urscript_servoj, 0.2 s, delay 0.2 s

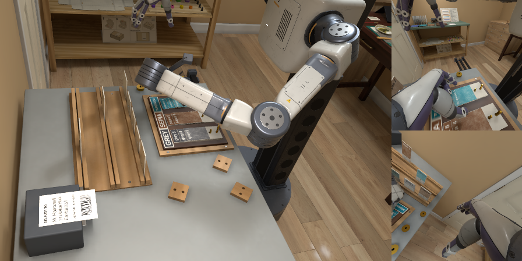R joints 92 41 -79 120 -118 92 -105, 520 -115 192, 0 0 -100, 100 0 0, 96, tips 15 -12 123, 21 106 124, 4 106 125, -13 107 122, -28 104 102. L joints 62 32 -62 79 114 -92 -35, 469 92 59, -57 0 -82, 1 100 -1, 42, tips 16 -7 125, 15 -86 125, 6 -43 72, -10 -40 63, -22 -41 56. Torso joints 638. Camera 799 936 731, -33 -67 -67, -94 29 17
servoj([1.6129, 0.7222, -1.3748, 2.0911, -2.0635, 1.6022, -1.8255]) # right
rq_move(0) # right
set_thumb([0.015, -0.012, 0.123]) # right
set_index([0.021, 0.106, 0.124]) # right
set_middle([0.004, 0.106, 0.125]) # right
set_ring([-0.013, 0.107, 0.122]) # right
set_little([-0.028, 0.104, 0.102]) # right
servoj([1.0841, 0.5514, -1.0874, 1.3766, 1.9913, -1.6113, -0.6045]) # left
rq_move(143) # left
set_thumb([0.016, -0.007, 0.125]) # left
set_index([0.015, -0.086, 0.125]) # left
set_middle([0.006, -0.043, 0.072]) # left
set_ring([-0.010, -0.040, 0.063]) # left
set_little([-0.022, -0.041, 0.056]) # left
set_torso([0.638])

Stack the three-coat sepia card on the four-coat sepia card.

servoj([1.6140, 0.7220, -1.3743, 2.0909, -2.0622, 1.6031, -1.8257]) # right
servoj([1.1754, 0.6606, -1.0128, 1.4065, 1.7916, -1.4936, -0.8858]) # left
rq_move(142) # left
set_thumb([0.015, -0.008, 0.125]) # left
set_middle([0.006, -0.044, 0.073]) # left
set_ring([-0.010, -0.040, 0.065]) # left
set_little([-0.022, -0.040, 0.058]) # left
